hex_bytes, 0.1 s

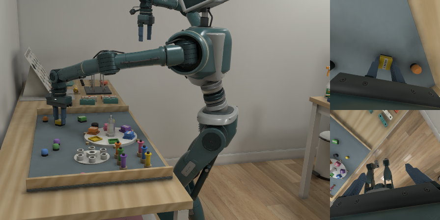R -99 168 1989, 0 100 0, 31 0 95, 110. L -460 525 1621, 0 100 -1, -89 0 46, 31. Base. Camera 557, 1 27 96, 100 -4 0

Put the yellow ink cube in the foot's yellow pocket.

8008008008008008000008057DC7B3800800800CD5800800800
